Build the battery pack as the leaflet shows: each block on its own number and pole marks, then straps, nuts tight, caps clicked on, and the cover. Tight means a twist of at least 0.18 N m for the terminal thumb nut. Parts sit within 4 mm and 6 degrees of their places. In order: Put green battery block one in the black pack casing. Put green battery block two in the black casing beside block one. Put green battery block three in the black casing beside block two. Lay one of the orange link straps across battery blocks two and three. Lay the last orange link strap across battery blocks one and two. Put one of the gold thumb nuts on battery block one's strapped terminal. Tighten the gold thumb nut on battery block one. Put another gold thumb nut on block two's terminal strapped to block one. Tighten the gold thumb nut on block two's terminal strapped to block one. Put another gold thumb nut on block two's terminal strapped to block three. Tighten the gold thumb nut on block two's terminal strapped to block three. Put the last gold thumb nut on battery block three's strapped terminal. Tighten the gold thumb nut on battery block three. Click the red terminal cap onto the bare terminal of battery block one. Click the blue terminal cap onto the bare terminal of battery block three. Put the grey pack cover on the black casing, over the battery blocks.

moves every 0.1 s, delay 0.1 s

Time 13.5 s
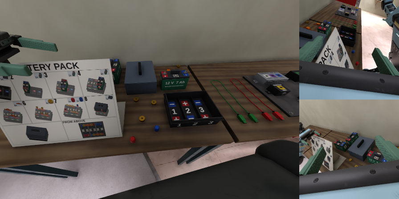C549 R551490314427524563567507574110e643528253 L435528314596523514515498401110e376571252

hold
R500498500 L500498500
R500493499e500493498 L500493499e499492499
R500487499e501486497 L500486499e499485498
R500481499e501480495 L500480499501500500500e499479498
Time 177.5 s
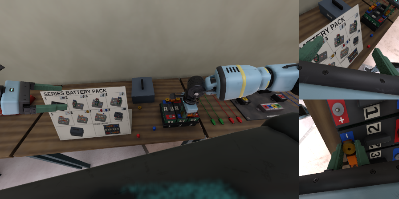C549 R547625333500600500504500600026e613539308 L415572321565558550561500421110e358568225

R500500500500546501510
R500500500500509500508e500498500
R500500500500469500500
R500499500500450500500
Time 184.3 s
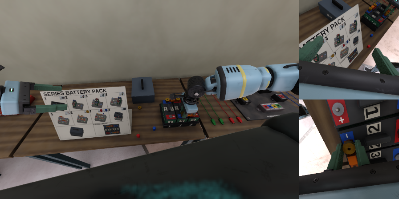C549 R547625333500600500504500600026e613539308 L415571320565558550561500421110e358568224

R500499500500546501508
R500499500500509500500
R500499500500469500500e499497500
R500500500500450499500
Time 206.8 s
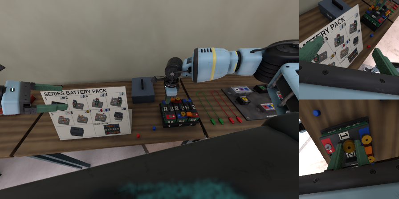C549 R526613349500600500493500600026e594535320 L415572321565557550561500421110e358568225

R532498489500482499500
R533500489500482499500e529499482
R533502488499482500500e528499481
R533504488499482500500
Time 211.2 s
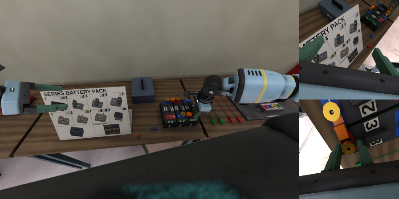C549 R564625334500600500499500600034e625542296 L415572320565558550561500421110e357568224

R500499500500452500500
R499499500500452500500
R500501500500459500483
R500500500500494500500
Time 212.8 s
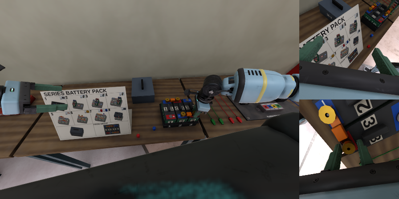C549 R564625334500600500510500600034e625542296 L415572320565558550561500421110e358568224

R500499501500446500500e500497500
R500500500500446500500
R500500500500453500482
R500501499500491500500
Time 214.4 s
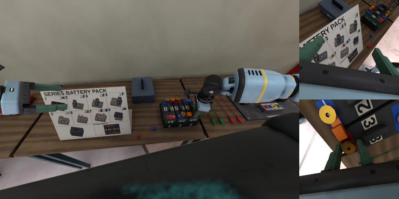C549 R564625335500600500509500600034e625542296 L415572321565558550561500421110e358568225

R500500500500447499500
R500500500500446499500
R500500500500453500483e500497500
R500500500500491500500
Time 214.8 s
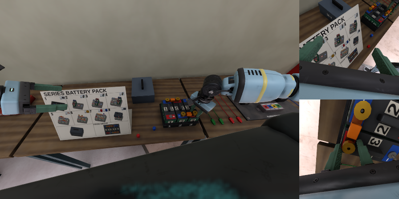C549 R564625335500600500435500576034e625542296 L415572321565558550561500421110e358568225

R500500500500532500500
R499500500500550501500
R499500500500554501500e501500499
R499500500500554501500
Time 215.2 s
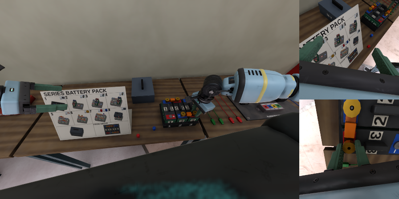C549 R564625335500600500464500593026e625542296 L415572321565558550561500421110e357568225

R499500501500554501500
R499500501500554501500
R499500501501547500510e500499500
R499500501501509500509
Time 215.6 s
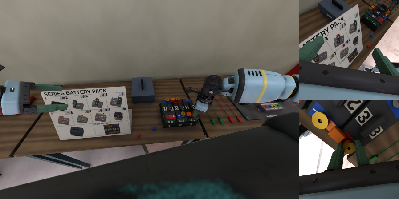C549 R564625335500600500551501586026e625543296 L415572321565558550561500421110e357568225

R500500501500468500500
R500500499500449500500
R500500500500447500500e499497501
R500500500500447499500
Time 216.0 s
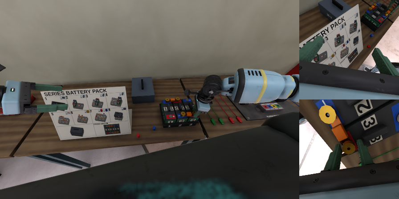C549 R564625335499600500510500600035e625543296 L415572321565558550561500421110e358568225

R500500501500446499500
R500500500500446500500
R500500500500454500482e500498500
R500500499500491500500
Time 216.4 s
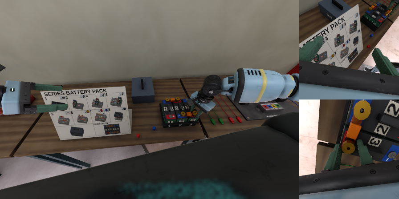C549 R564625335500600500436500576035e625542296 L415572321565558550561500421110e358568225

R500500500500531500500
R500500500500550500500
R500500500500550500500e499499501
R499500500500532501500
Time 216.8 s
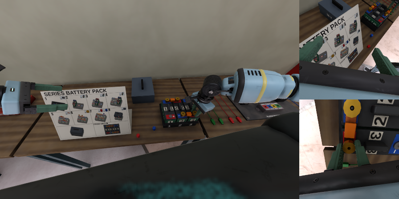C549 R564625335500600500473500596026e625542296 L415572321565558550561500421110e357568225

R499500501500511501500
R499500501500502500500
hold
hold
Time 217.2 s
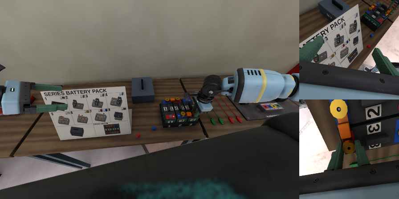C549 R564625335500600500492500600026e625542297 L415572321565558550561500421110e357568225

R499500501500522501500
R499500501500544501500
R499500501500553500500
R499500501500546500510e501499500
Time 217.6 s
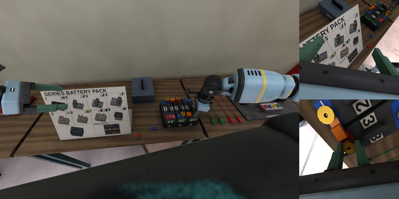C549 R564625335500600499524501597026e625543296 L415572321565558550561500421110e357568225

R499500501501509500509
R500500500500469500500
R500500500500450500500
R500500500500446500500e500497500
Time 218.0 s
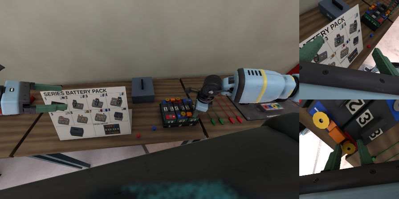C549 R564625335500600500530500596035e625542296 L415572321565558550561500421110e358568225

R500500500500446500500
R500499500500446499500
R500500500500446499500
R500500500500453500482e499497501
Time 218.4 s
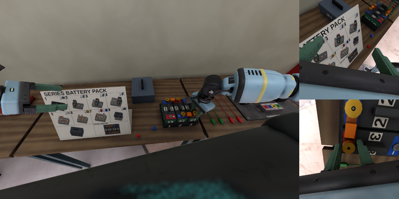C549 R564625335500600500451500587035e625542296 L415572321565558550561500421110e358568225

R500501500500491500500
R500500500500532500500
R499500500500551501500
R499500500500554501500e501500499
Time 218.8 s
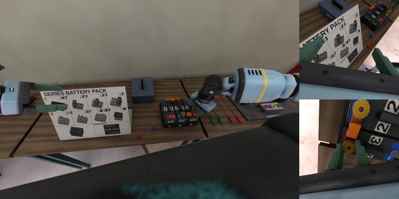C549 R564625335500600500455500589026e625542296 L415571320565558550561500421110e357568225

R499500500500554501500
R499500500500555501500
R499500501500555501500
R499500501501547501510e500499500
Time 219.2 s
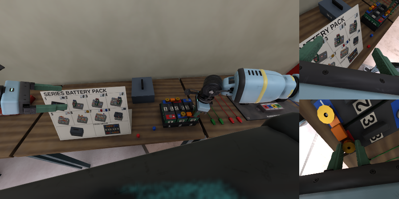C549 R564625334500600499534500594026e625542296 L415572321565558550561500421110e357568225

R499500501501509500508
R499500500500468500500
R500500500499450500500
R500500500500447500500
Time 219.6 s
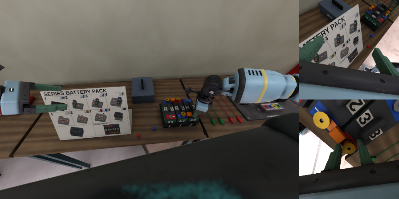C549 R564625334500600500529500596034e625542296 L415571320565558550561500421110e358568224

R500500500500446500500e499497501
R500500500500446499500
R500500500500446499500
R500500500500453500483
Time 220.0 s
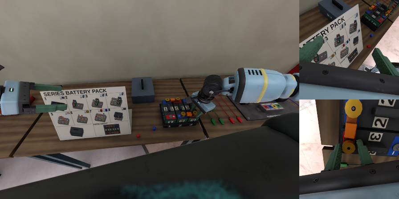C549 R564625334500600500451500587034e625541296 L415571320565558550561500421110e358568224

R500500500500491500500e500498500
R500500499500532500500
R499500500500551501500
R499500500500554501500e500500500
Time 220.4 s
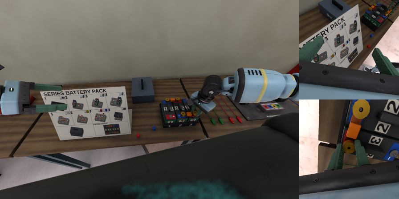C549 R564625335500600500446500584026e625541296 L415571320565558550561500421110e357568225

R499500500500554501500
R499500501500554501500
R499500501500555501500
R499500501500547501510e500500500
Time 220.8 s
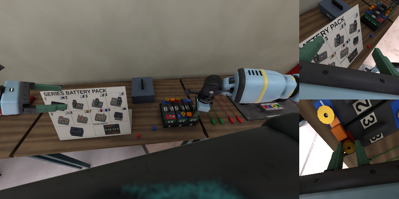C549 R564625334500600500533500594025e625542296 L415571320565558550561500421110e357568225

R499500501500509500509
R500500500500469500500
R500500500500450500500
R500500500500446500500e500497500
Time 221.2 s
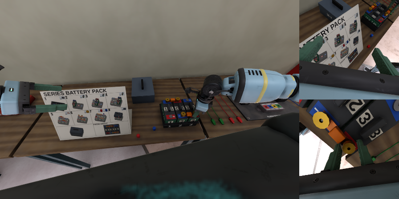C549 R564625334500600500539500592034e625542296 L415571320565558550561500421110e358568224

R500500500500446500500
R500500500500446499500
R500500500500446499500
R500500500500453500482e500497500
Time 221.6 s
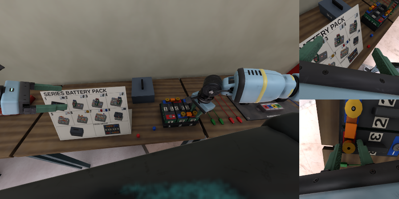C549 R564625335500600500451500587034e625542296 L415572320565558550561500421110e358568225

R501500500500491500500
R500500500500532500500
R499500500500550501500
R499500500500554501500e500500500
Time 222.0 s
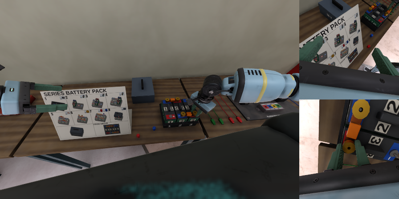C549 R564625335500600500455500589026e625542296 L415572321565558550561500421110e357568225

R499500500500554500500
R499500501500554500500
R499500501500554501500
R499500501501547501510e501498499
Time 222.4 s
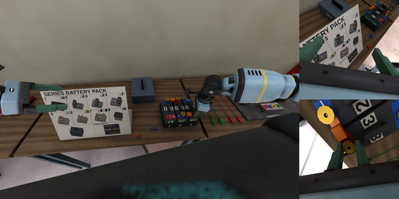C549 R564625334500600499534500594026e625542296 L415571320565558550561500421110e357568225

R499500501501509500508
R500500500500468500500
R500500500499449500500
R500500500500447500500
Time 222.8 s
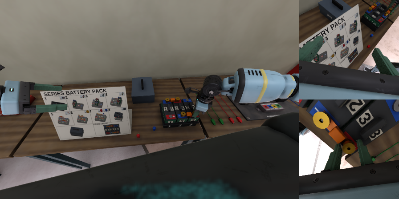C549 R564625335500600500529500596034e625542296 L415572320565558550561500421110e358568224

R500500500500446500500e499497501
R500500500500446499500
R500500500500446499500
R500500500500454500483
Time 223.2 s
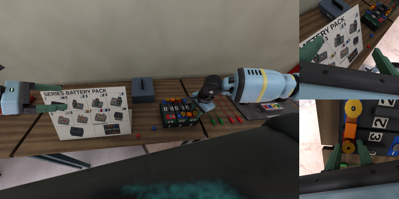C549 R564625335500600500451500587034e625541296 L415572320565558550561500421110e358568225

R500500500500491500500
R500500501500531500500e500498500
R500500501500550500500
R500500501500551500500
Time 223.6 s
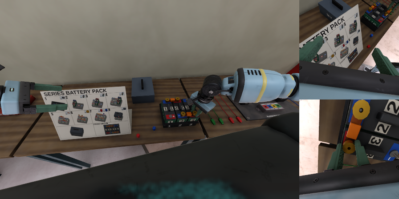C549 R564626335500600500454500589025e625542297 L415572321565557550561500421110e357568225

R500500501501532501500
R500500501501511500500
R500499501500502500500
hold
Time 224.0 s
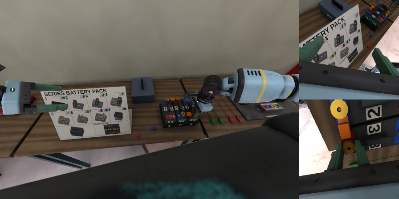C549 R564626335500600500491500600025e625543296 L415572321565558550561500421110e357568225

hold
R500500501500522500500e501498500
R500500501500545500500
R500499501500554501500
R500499501501547501510e500501499
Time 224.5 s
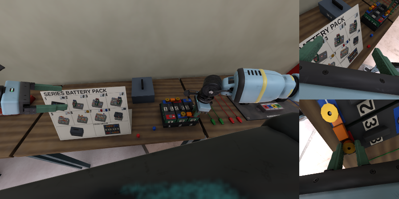C549 R564625335500600499524500597025e625542296 L415572320565558550561500421110e358568225

R500499501501509500509
R500500500500468500500
R499501499499449500500e499498501
R500500500500446500500
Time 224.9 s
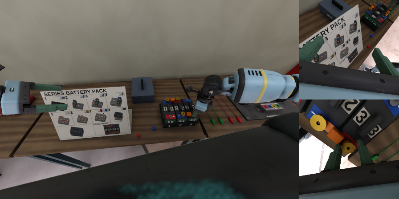C549 R564625335500600500547500588034e625543296 L415572321565558550561500421110e357568225

R500500500500446499500
R500501499500446499500e500498501
R500500500500446500500
R500499500500454500482
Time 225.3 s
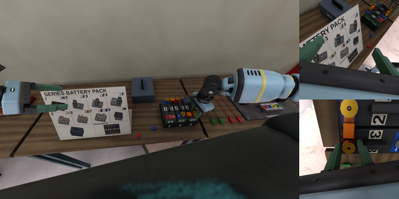C549 R564626335500600500469500595034e625542297 L415572321565558550561500421110e357568225

R500499500500491500500
R500500500500531500500e499498501
R500500500500550500500
R500500500500554501500
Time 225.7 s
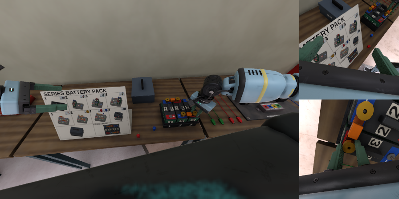C549 R564625335500600500446500584026e625541296 L415571320565558550561500421110e357568225

R500500500500555501500
R500500501500554501500e500500500
R500500501500554500500
R500500501500546500510
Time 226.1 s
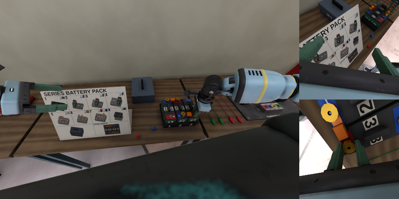C549 R564625334500600500514500599026e625542296 L415572320565558550561500421110e357568225

R500500501500509500508
R500500500500469500500e500497500
R499500500500450500500
R499500500500446500500
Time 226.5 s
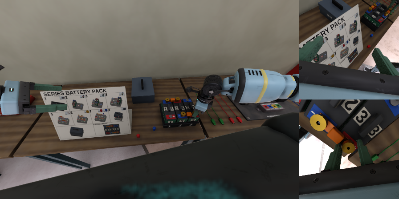C549 R564625335500600500547500588034e625542296 L415571320565558550561500421110e357568224

R500501499500446499500
R501500500500446499500e499497501
R500500500500447500500
R500500500500454500483
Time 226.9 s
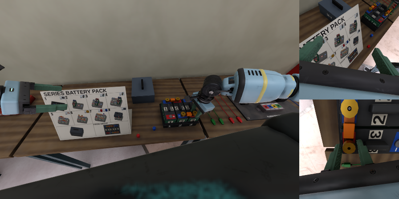C549 R564625335500600500460500591034e625542296 L415572320565558550561500421110e357568225

R500500500500491500500
R500500500500531500500e500499500
R500500500500550501500
R500500500500554501500
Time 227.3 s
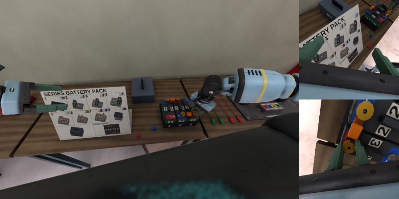C549 R564625335500600500446500584026e625542297 L415572321565558550561500421110e357568225

R500499500500555501500e500500500
R500499501500554500500
R499499501500554500500
R499499501500547501510
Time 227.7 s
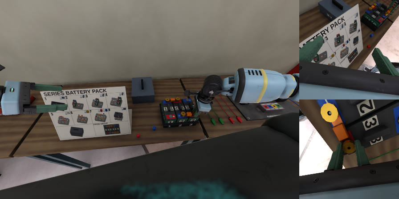C549 R564625334500600500524500597025e625542296 L415572320565558550561500421110e358568225

R500499501501509500509
R500500501501468500500e500497500
R499500500500449500500
R500500500500446499500
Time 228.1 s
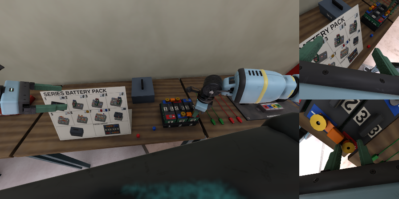C549 R564625335500600500547500588034e625542296 L415571320565558550561500421110e357568224

R500501499500446499500
R500500499500447499500e499497501
R500500500500447499500
R500500500500453500482
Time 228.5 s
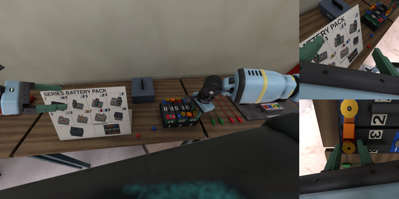C549 R564625334500600500460500592034e625542296 L415572320565558550561500421110e357568225

R500500500499491500500
R500500499499532500500e499499501
R499500500500551501500
R499500500500554501500
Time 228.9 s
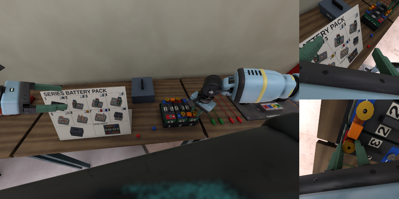C549 R564625335500600500446500584026e625542296 L415572321565558550561500421110e357568225

R499499500500554501500e500500500
R499499500500554501500
R499499501500554501500
R499499501500547501510
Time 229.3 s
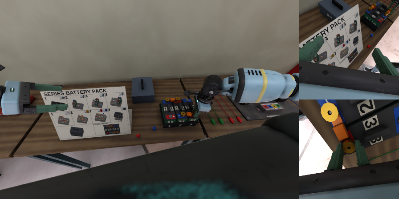C549 R564625334500600500524500597026e625542296 L415572321565558550561500421110e357568225

R499499501500509500508
R500500500500469500500e499497501
R499500500500450500500
R500500500500446500500
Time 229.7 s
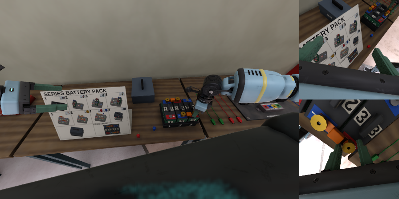C549 R564625335500600500539500592034e625542296 L415572320565558550561500421110e357568224

R501500500500446500500
R501500500500446499500e500497500
R500500500500446499500
R499500500500454500483
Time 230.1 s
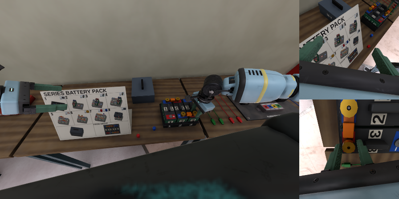C549 R564625335500600500460500592034e625542296 L415571320565558550561500421110e357568225

R500501500500491500500
R500500500500531500500e500499500
R499500500500550501500
R499500500500550501500
